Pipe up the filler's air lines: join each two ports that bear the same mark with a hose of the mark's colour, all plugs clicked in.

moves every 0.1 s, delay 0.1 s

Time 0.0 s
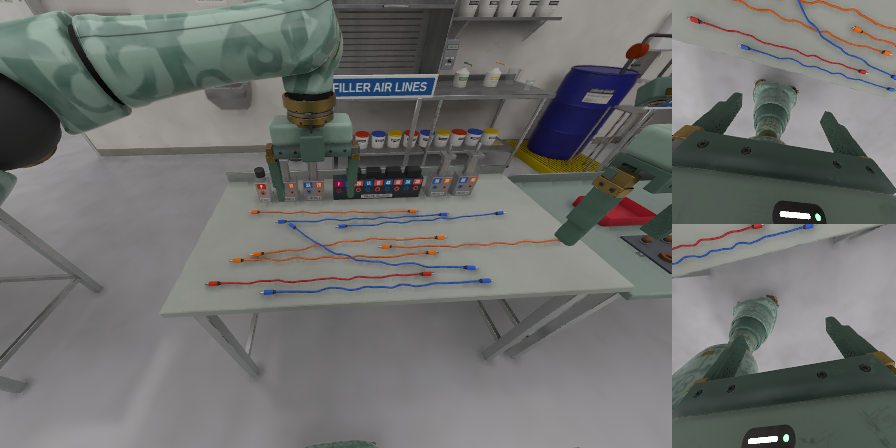C542 R587549300500600500600499510110e613480234 L491557333500600501600500509110e430511297 E495543

hold
R500503500 L500503500e500499499
R500510500e497508501 L500510500e500499498
R500518501e496515501 L500519501e500504499
R500524501e497520502 L499525501e499510500
R500526500e500523502 L499526500e498513502
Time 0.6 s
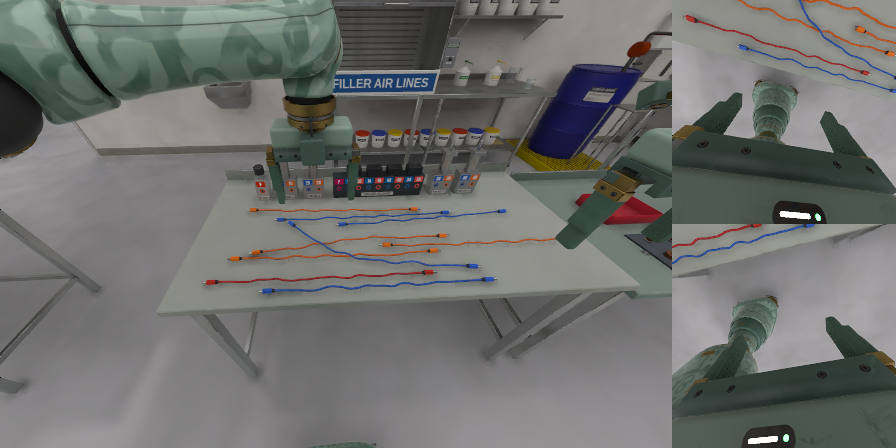C542 R587550299500600500600500510110e612479233 L491558332500600500600500509110e430507295 E495543

R500523499e502524501 L500523499e498513502
R500517498e502523499 L500516498e499510501
R500508498e500518497 L500507498e500505499
Le500500498
hold
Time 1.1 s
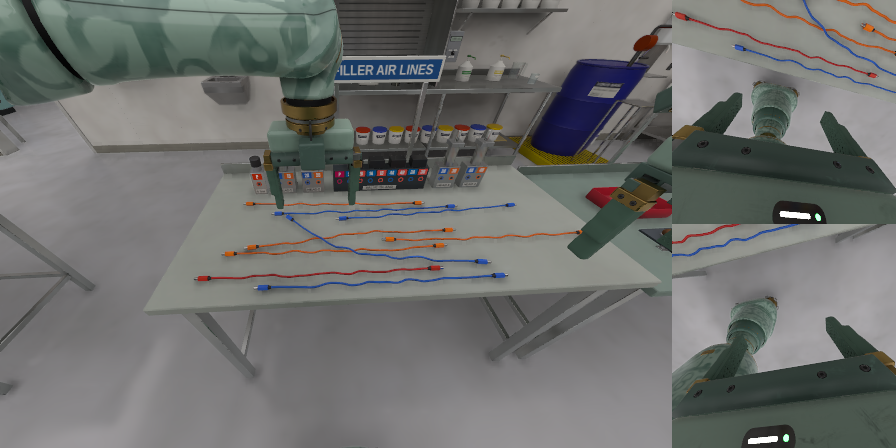C542 R588549295500600500600500510110e613481229 L492557328500600501600500509110e429503292 E495543

hold
hold
hold
E504511
E511533
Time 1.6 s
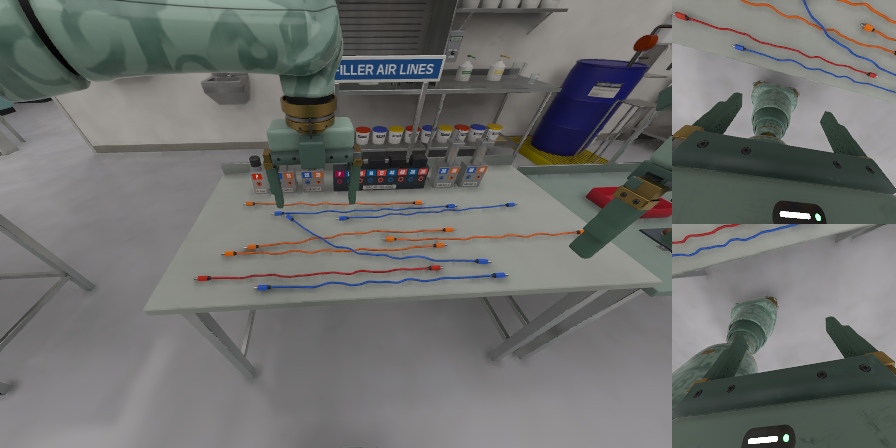C543 R588549295500600500600499510110e613481228 L492557328500600501600500509110e429502292 E495543

E518555
E519562
E515548
hold
hold
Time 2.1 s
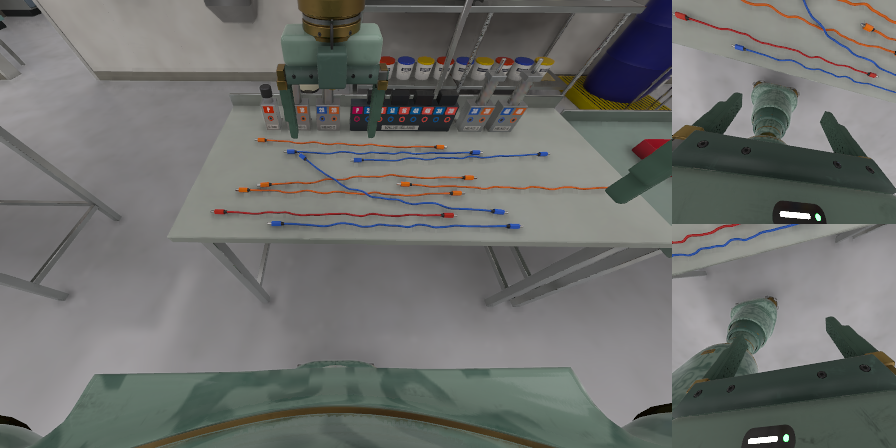C556 R592545292500600500600500502110e613476223 L499552331500600501600500502110e434498300 E499556

hold
hold
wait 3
L500500501
L500500503501500500500
L501501506503501499500
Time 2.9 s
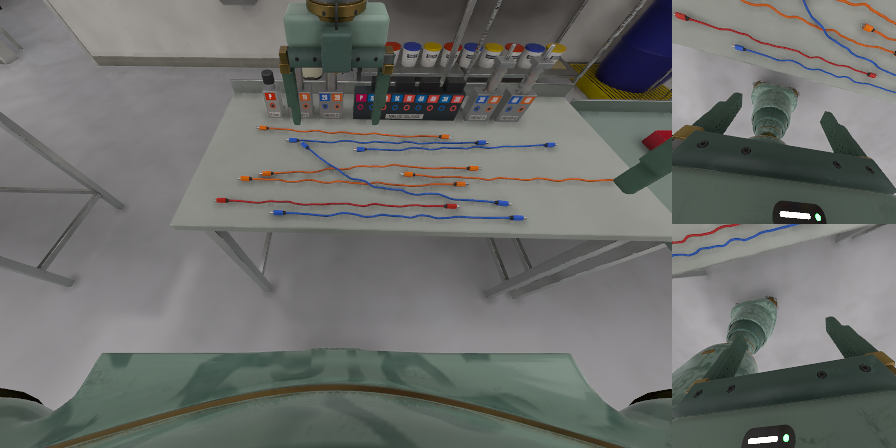C558 R593544291500600500600500501110e613476223 L500552332500600501600500500110e435497302 E500558

L502502509505502498500
L502503512506502497500e497502501
L502504516507503497500e498500500
L503504520509504497500e498502501
L504504524511505496500e497504502
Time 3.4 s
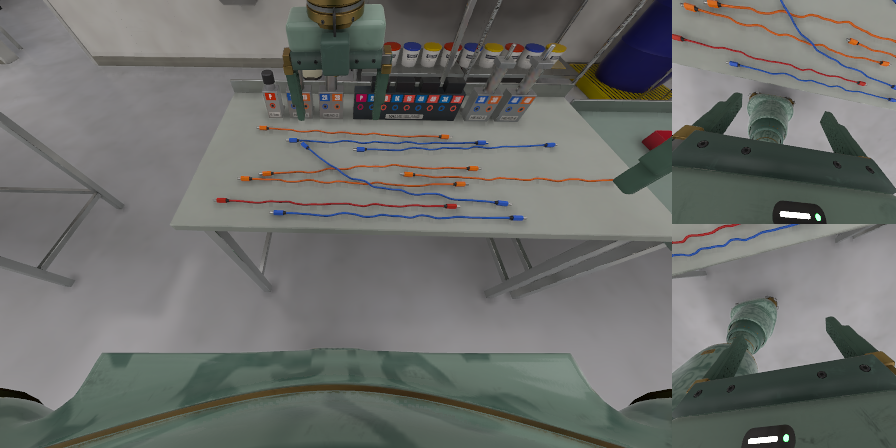C558 R593544291501600500600499501110e613476223 L501553338504600509600497497110e434498302 E500558

L504503528513506496500e496505502
L504502531514507496500e495506502
L505501533516508496500e496507503
L506499536519510497500e495506502
L507497537521513497500e494506502
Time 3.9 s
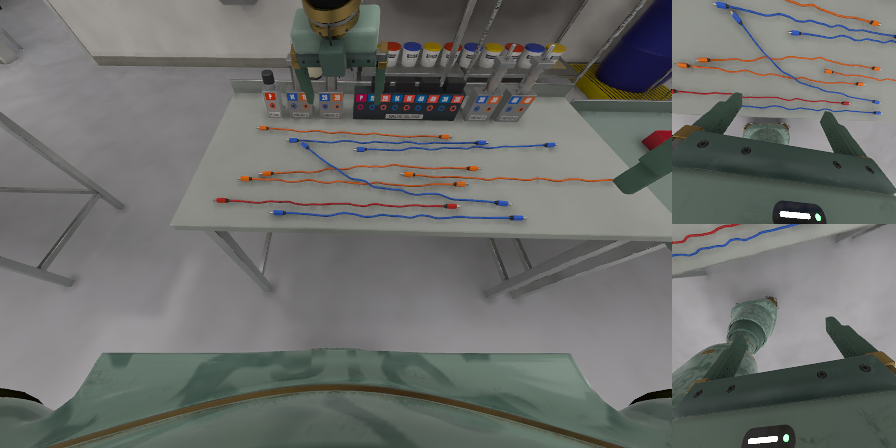C558 R593544291500600500600500501110e613476223 L504555355513593533598492482110e433501303 E500558

L508494538522515498500e495508503
L508492538524516499500e494509503
L510489537526518500500e494509503
L511485534527521502500e494509503
L513483529529523504500e493510503
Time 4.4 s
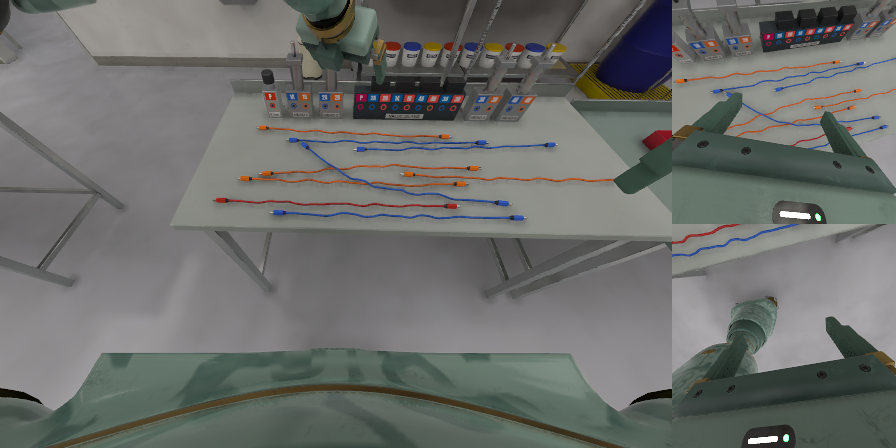C558 R593544291500600500600500501110e613476223 L508551374529573562588505453110e431505305 E500558

L515483525531525505500e492511503
L517483518532526507500e492511503
L518485511532528510500e492512503
L520486503533529512500e493513502
L519491496534530514500e491514502
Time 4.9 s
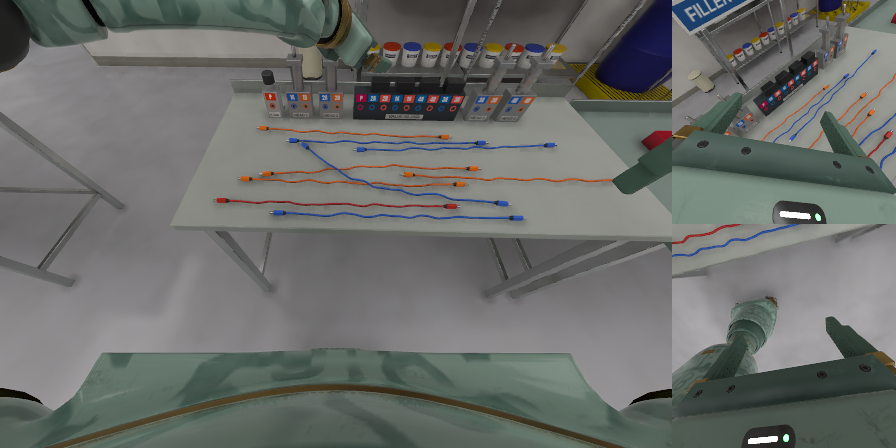C558 R593544291501600500600499501110e613476223 L517543385554540574556548433110e427510306 E500558

L517494489535531516500e491513502
L512499483536532519500
L506506480536531521500
L497511481536530523500
L488516483537529525500
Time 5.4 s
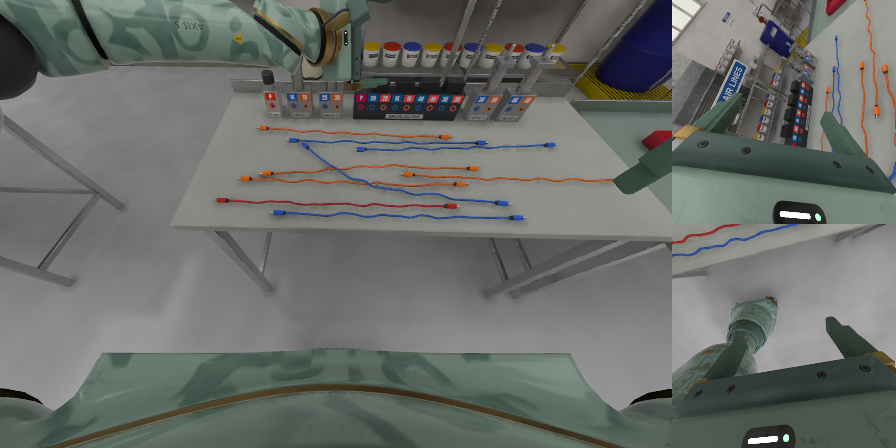C558 R593544291500600500600500501110e613476223 L523543377581522554499593464110e422516307 E500558

L477521485538528527500
L466525489537527528500e478507494
L456531493536526530500e476509493
Re497497499 L446535497534524532500e476507491
L439538499531523533500e476504490
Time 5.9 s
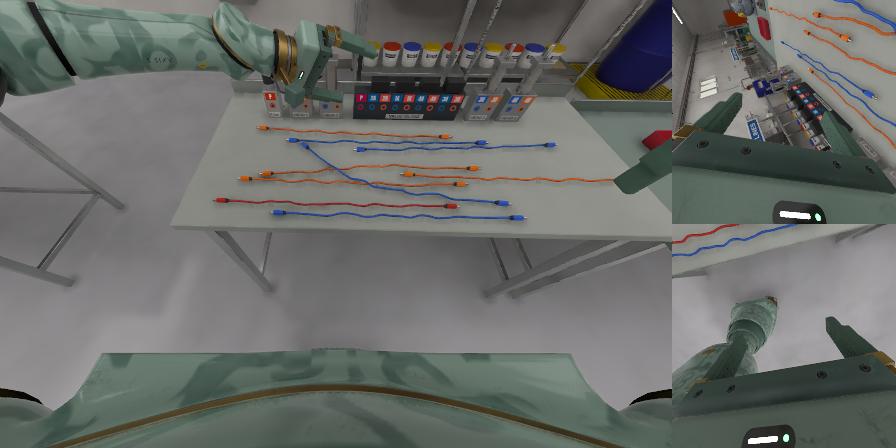C558 R593544291500600500600500501110e613476223 L507556371587539531451578539110e412520304 E500558

L431540501528523535500e477503489
L425541502524523535500e479502489
L420539502519522535500e480503489
L416537500515520535500e480503488
L413533499512519535500e481504488
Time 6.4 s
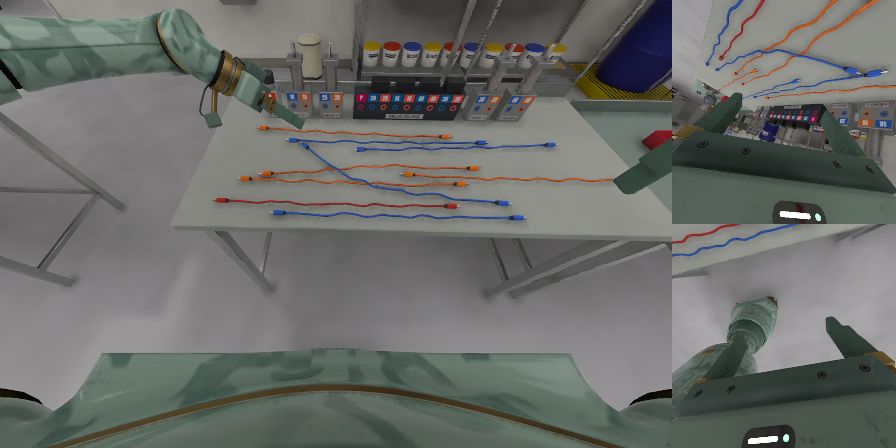C558 R593544291500600500600500501110e613476223 L470577372562574525448516584110e400522298 E500558

L412529497508518534500e483503488
L412525494504516533500e485501489
L414519492501514531500e486501489
L417513490499512529500e486504489
L422509488497510527500e488503490
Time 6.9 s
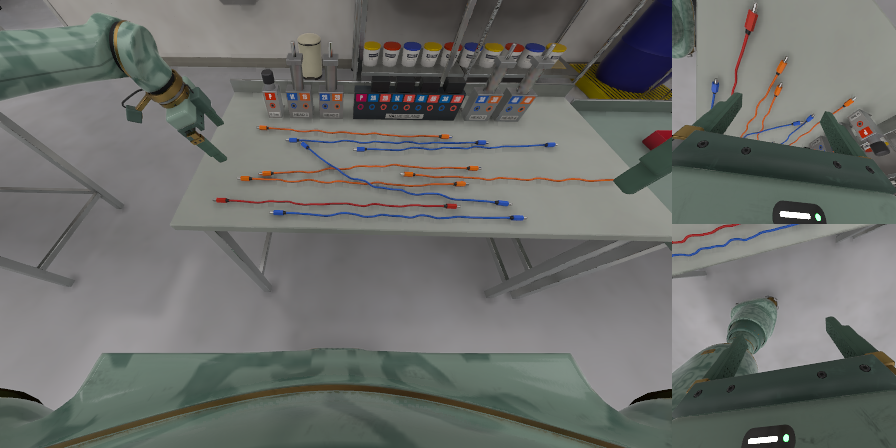C558 R593544291500600500600500501110e613476223 L424591369518596520477484596110e390524292 E500558

L427506486495508524500e489503490
L433502485494507522500e490501490
L439499484494505520500e491501491
L446497484494504518500e492502492
L452496484494503515500e493502494
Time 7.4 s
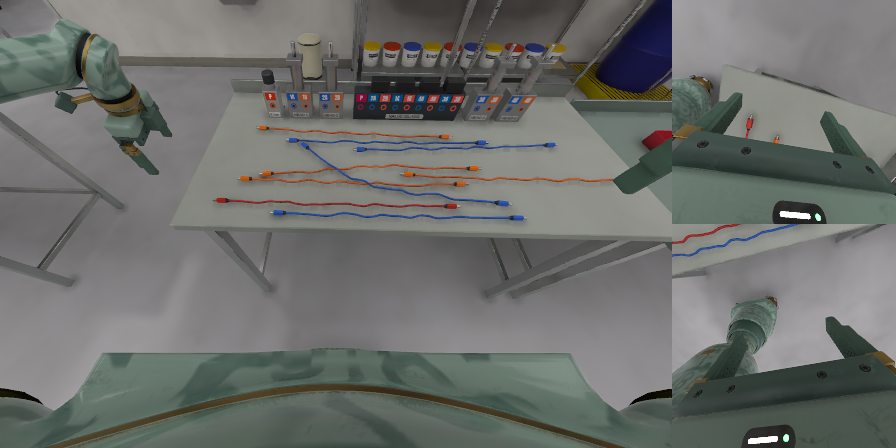C558 R593544291501600500600499501110e613476223 L389593361481598511496488599110e384526286 E500558

L460496486494502513500e494502493
L466495487494502511500e496501496
L473496489495501509500e497500496
L480496491497501507500e497500497
L486497494498500505500e498501498
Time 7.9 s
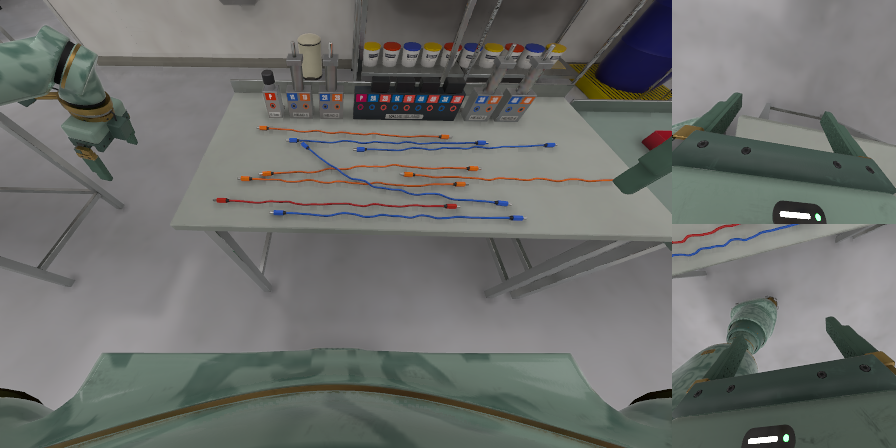C558 R593544291500600500600499501110e613476223 L370591354462593502501498600110e381527283 E500558

L492498496498500502500
L497499498499500501500
hold
hold
hold
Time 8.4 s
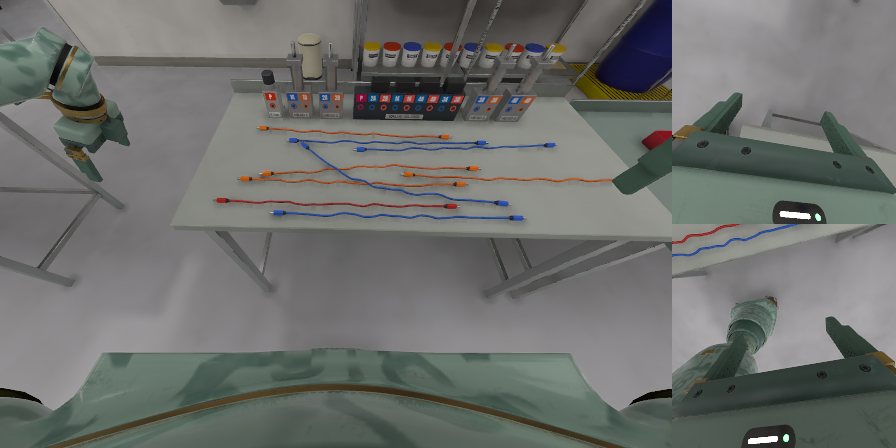C558 R593544291501600500600499501110e613476223 L367591352459591501502500600110e380527282 E500558

hold
R501500500
R503501501502499500500
R506502502503497500500
R508503504504496499500
R510505506506495499500
R511506508507494499500
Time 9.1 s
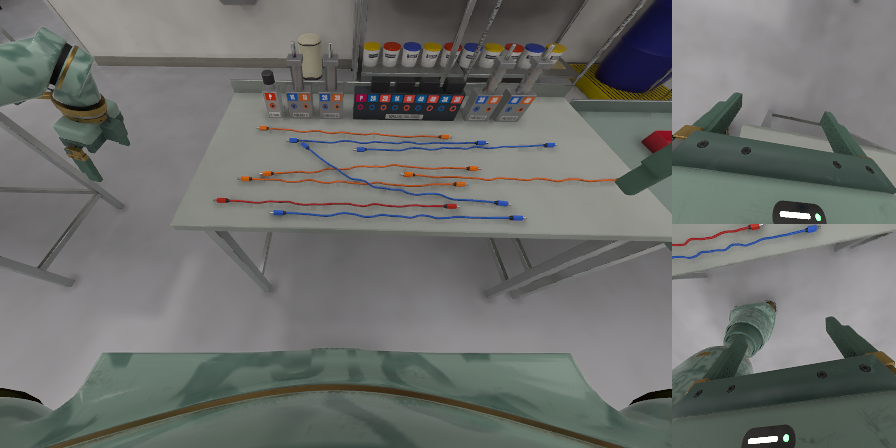C558 R596545293501600505600499505110e615478222 L367591353459591501502500600110e380527282 E500558

R512507509508492498500
R513508512509491498500
R513509515511490497500
R512509518512488497500
R510509521514486496500e520533499
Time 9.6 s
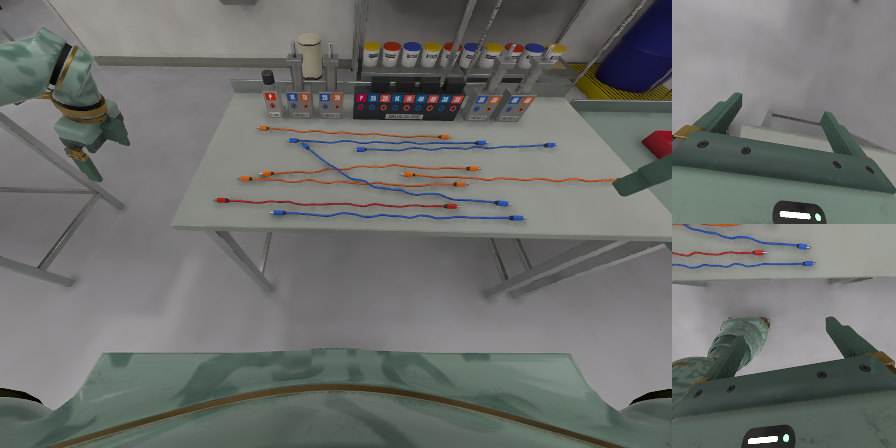C558 R602550299502598522598493520110e623488219 L367591353459591501502500600110e380527282 E500558

R507509525515485495500e522538502
R502508529516484494500e521539506
R497506533518482493500e519540510
R491503536520480492500e517542514
R484498539522479491500e515543518
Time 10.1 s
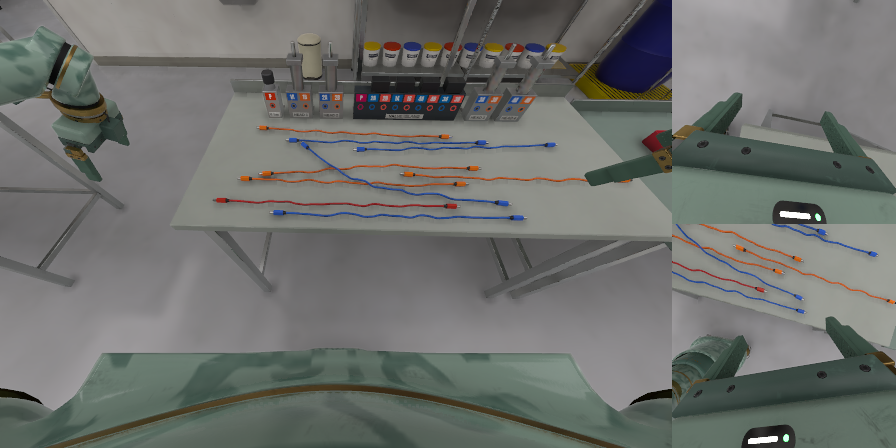C558 R604554314501587549586474544110e634507222 L367591352459591501502500600110e380527282 E500558

R475493542524477490500e512544525
R466486543526476488500e508541531
R456477544529475487500
R447470542531475488500
R438465540533475492500e496532544
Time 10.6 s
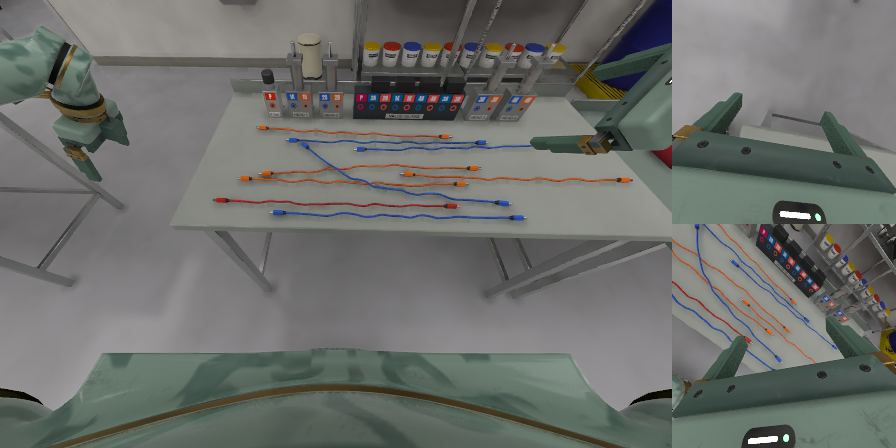C558 R587547336488558580555436554110e639529236 L367591352459591501502500600110e380527282 E500558

R430463539533474496500e491524547
R424464534533472499500e486519549
R424472525530472501500e484516545
R429482516526473502500e483512540
R437492510521474502500e482508535
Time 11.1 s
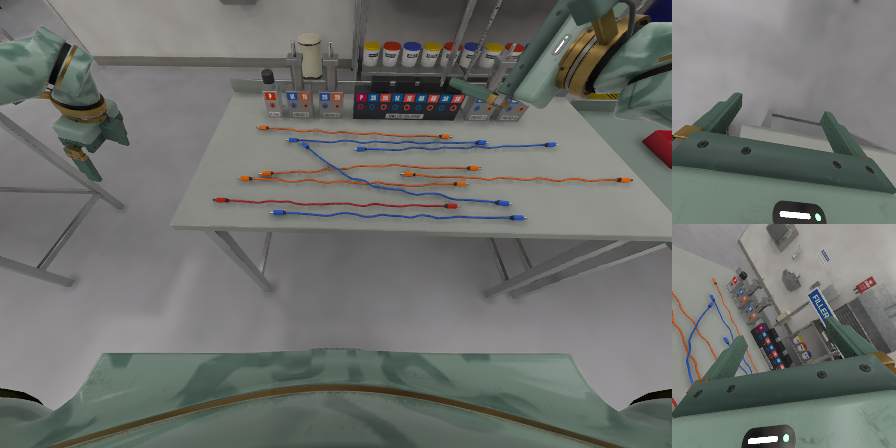C558 R554532353453515587531411533110e634542261 L367591352459591501502500600110e380527282 E500558

R448504505516475503500e484507528
R457510501514476503500
R458511494517475500500
R452509483523473494500
R447509471530472488500e478497529
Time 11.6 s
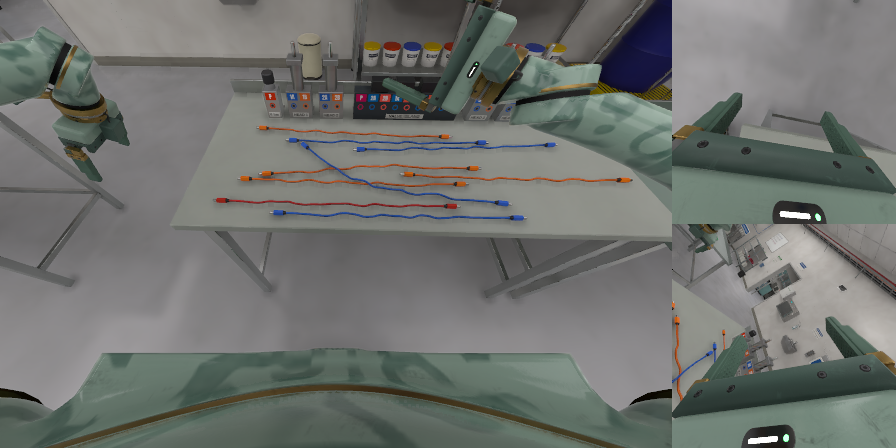C558 R523533355416488554521403511110e625546277 L367591352459591501502500600110e380527282 E500558

R447513463533472485500e476498528
R453523459532471482500e475496526
R460532457531471480500e474492525
R467542459530470478500e474491524
R476549462528470477500e473490523
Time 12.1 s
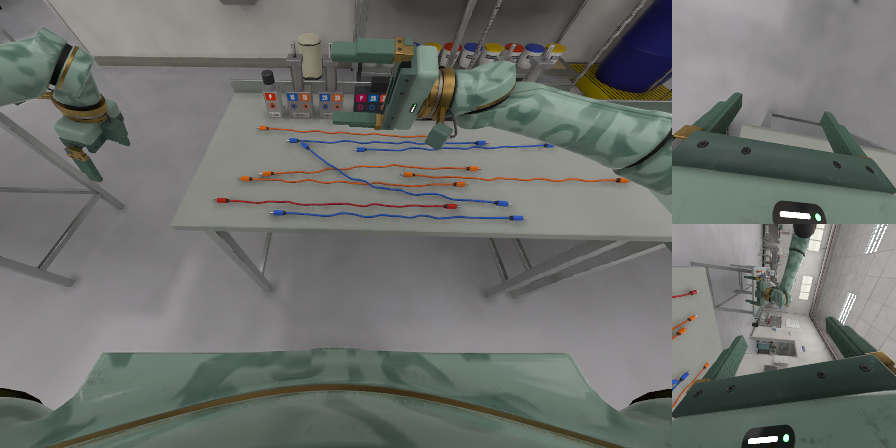C558 R500543337400498505500407464110e612544291 L367591353459591501502500600110e380527282 E500558

R487554469525471476500e474489520
R497556475523473474500e474487518 L500499499
R505556482522474472500e473487517
R513554490520476471500e473486515
R520549498518478471500e472486514
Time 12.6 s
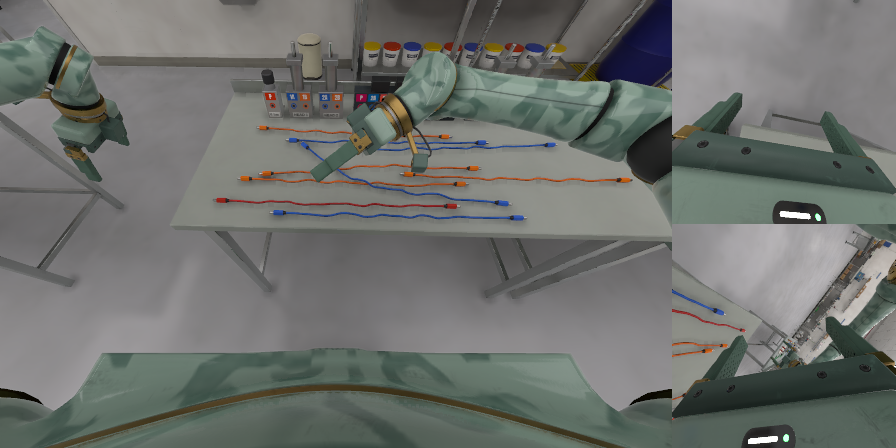C558 R493571322419548466493435424110e598539301 L367591352459591501502500600110e380527282 E500558

R526543505517480471500e473486512
R529536511516482471500e473487511
R530528515514485472500e475487509
R530520518513488473500e477487507
R530513520513490474500e477487506
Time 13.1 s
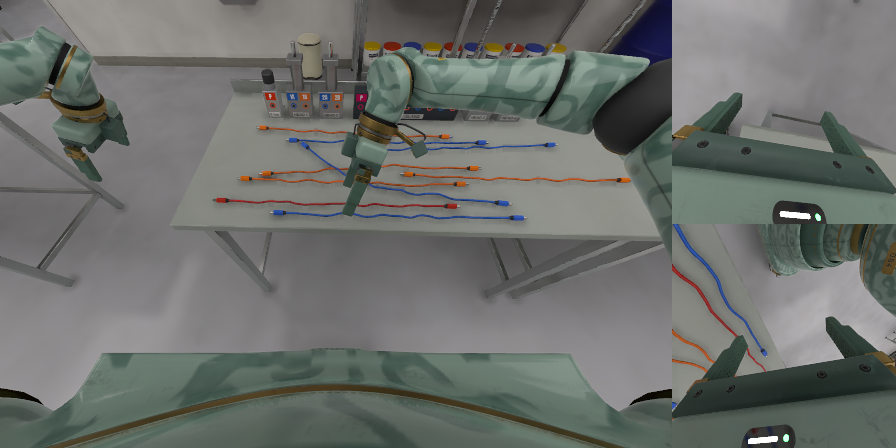C558 R507592326468588466496463407110e585532307 L367591352459591501502500600110e380527282 E500558

R529508521512492475500e480489504
R526503521511493477500e481490503
R523499520510495479500e481491503
R520495518510496482500e485491502
R517493516509497484500e487493501
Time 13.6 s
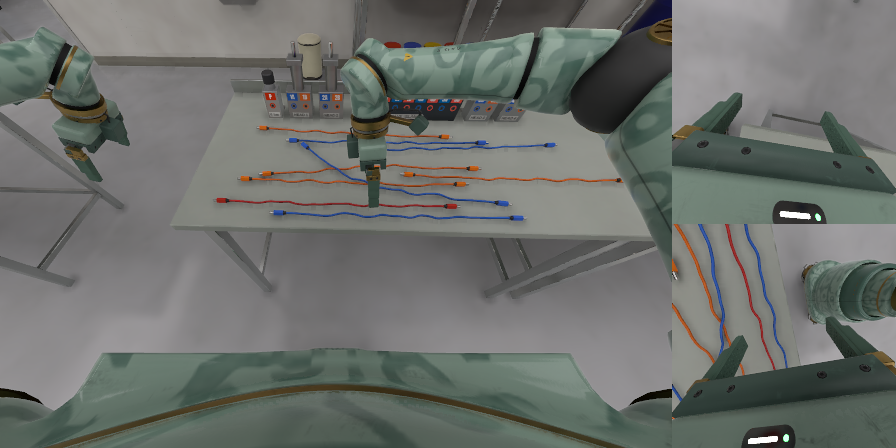C558 R521596337513598483498483401110e575527309 L367591352459591501502500600110e380527282 E500558

R515492514508498486500e488494501
R512492512507499488500e489495501
R509493510505500490500e491495500
R507494507504500493500e494496500
R505495505503499495500e495497500
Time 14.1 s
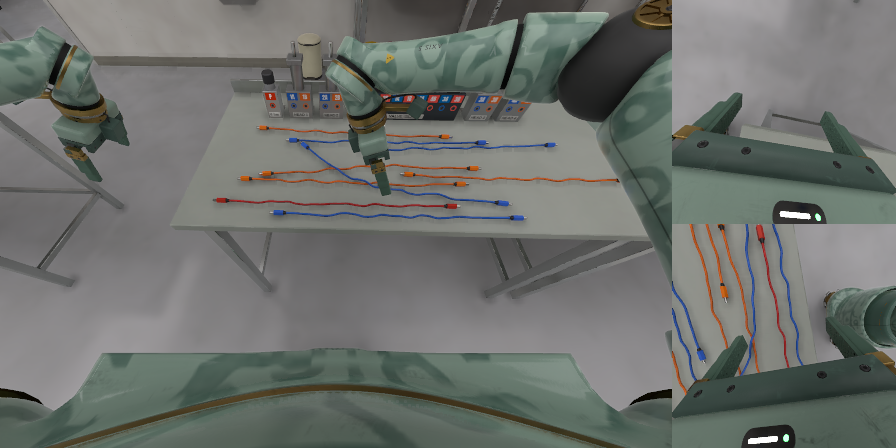C558 R528592344536593496499497400110e569524310 L367591352459591501502500600110e380527282 E500558

R503497502502500497500
R501498501
hold
hold
hold
hold
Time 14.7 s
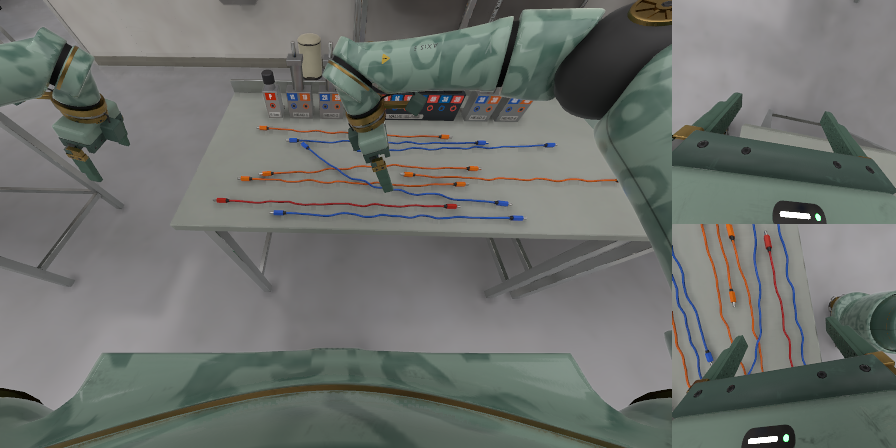C558 R529591346540591499499500400110e568523310 L367591352459591501502500600110e380527282 E500558

hold
hold
R501499498
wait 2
R500500500
R500500500500500500460 L500500500500500500460
R500505500500499500460 L500505499500500500460
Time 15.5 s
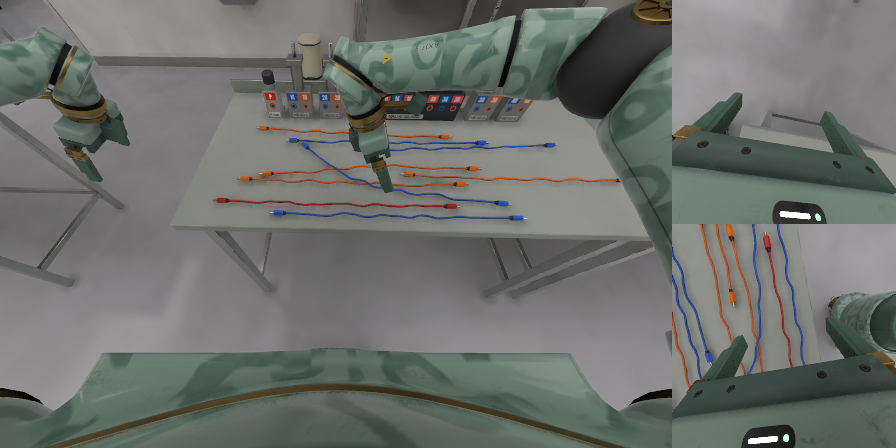C558 R530591345540591499499500400110e568523310 L367591352459591501502500600110e380527282 E500558

R500512499500499500460 L500512499500500500460
R500521499500500499463 L500520499500500500460
R500527500 L500526499500500500464
R500525500 L501524499
R500519500 L501518499
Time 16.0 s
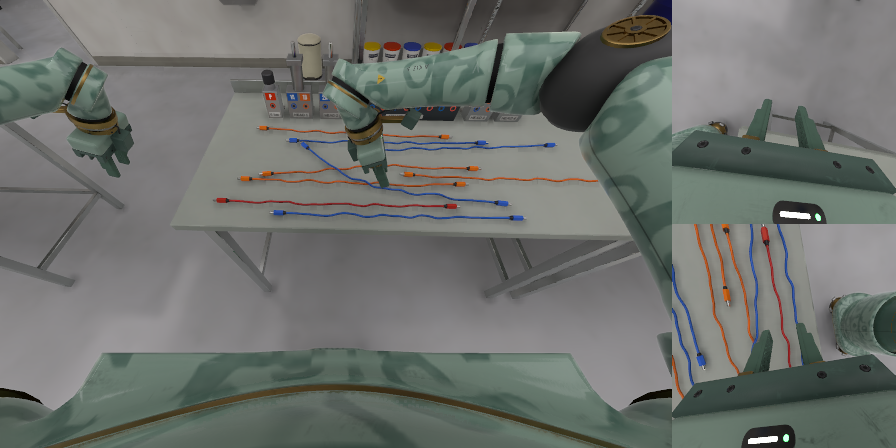C558 R530599345541591499499500400034e567528310 L367599352459591500501500600034e381531283 E500558

R500510500 L501510500
R500503499
hold
L500499499
hold
